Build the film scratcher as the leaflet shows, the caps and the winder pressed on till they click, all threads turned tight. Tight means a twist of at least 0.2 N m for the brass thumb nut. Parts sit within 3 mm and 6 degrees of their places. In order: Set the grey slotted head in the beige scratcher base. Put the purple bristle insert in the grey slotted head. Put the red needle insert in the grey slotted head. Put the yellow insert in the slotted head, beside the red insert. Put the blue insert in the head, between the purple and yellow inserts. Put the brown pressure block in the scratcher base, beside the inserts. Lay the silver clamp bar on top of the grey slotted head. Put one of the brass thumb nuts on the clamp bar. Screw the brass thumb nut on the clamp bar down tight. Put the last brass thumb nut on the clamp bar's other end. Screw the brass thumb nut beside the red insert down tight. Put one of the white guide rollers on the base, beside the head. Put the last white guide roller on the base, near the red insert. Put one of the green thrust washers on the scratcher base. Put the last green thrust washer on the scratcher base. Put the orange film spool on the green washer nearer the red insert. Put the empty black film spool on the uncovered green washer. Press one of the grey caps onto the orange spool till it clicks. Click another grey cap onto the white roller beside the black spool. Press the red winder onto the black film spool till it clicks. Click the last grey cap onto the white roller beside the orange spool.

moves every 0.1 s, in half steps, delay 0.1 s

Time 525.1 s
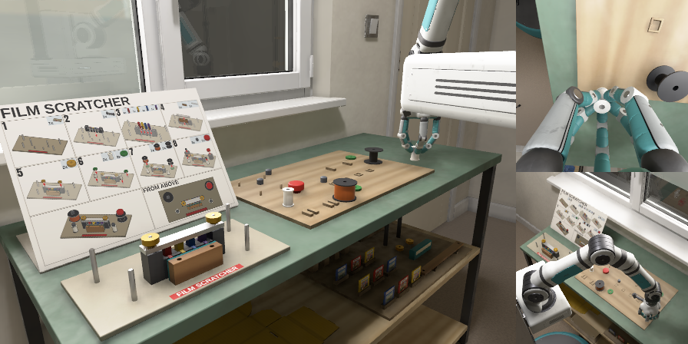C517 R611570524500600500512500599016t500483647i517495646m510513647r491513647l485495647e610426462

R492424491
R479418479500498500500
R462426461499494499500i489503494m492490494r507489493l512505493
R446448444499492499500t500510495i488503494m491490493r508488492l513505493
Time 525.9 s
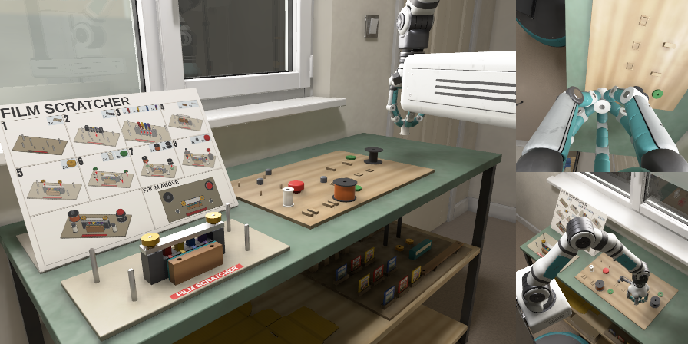C517 R594548508500600500505500600016t500483647i516495646m509513647r491513647l485495647e602406443

R411498410499490501500r509485490
R413498409499490501500
R413498409499488501500
R411500410499488501500
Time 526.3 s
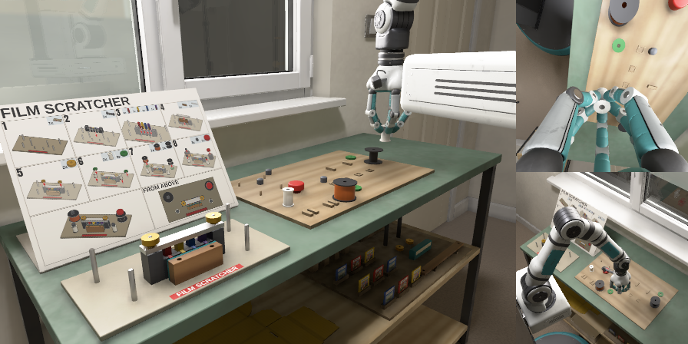C517 R575548488501600500497500600016t500483647i516495646m509513647r491512647l485495647e593401433

R413500411499488501500
R411498410499488501500
R411498410499490501500
R411498410499490501500
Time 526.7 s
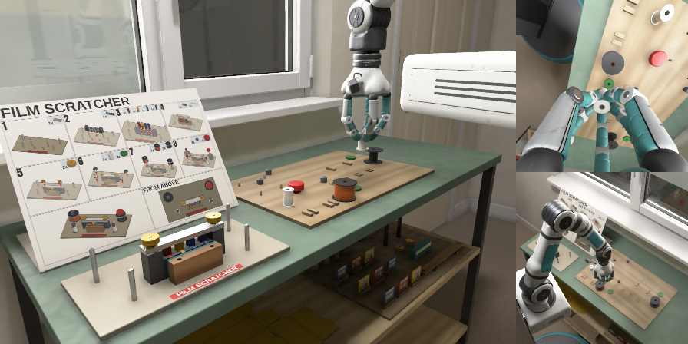C517 R555548468501600500487500599016t500483647i516495646m509513647r491512647l485495647e585399424

R411500410497488503500
R411498410497488503500
R413498411499488501500
R411498410499488501500
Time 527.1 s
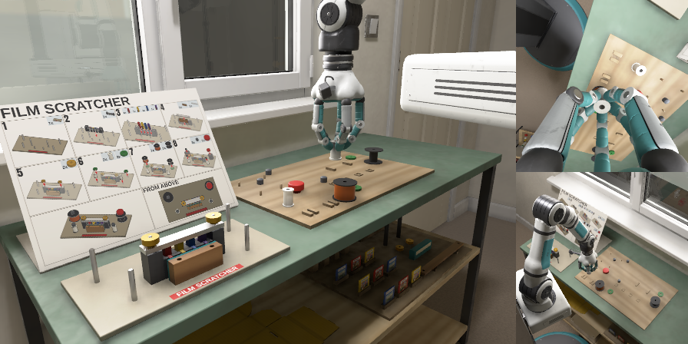C517 R535548449501600500479500598016t500483647i516495646m509513647r491512647l485495647e576398416

R411500410499490501500
R410498412499490501500
R410498412497488503500
R410498412497488503500
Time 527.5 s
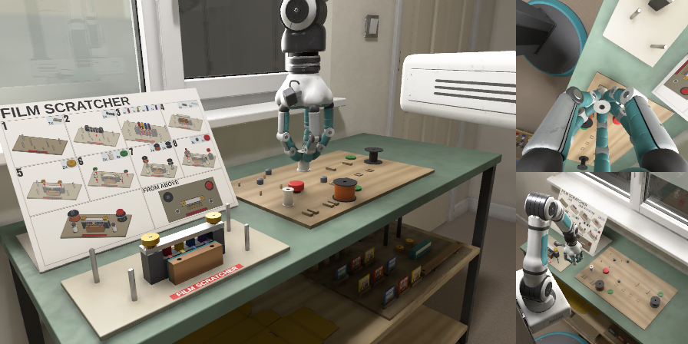C517 R516548429501600501471500596016t500483647i516495646m509513647r491512647l485495647e567400407

R415500416499490501500
R425504425499490501500
R439510440499492501500
R457524459499494501500
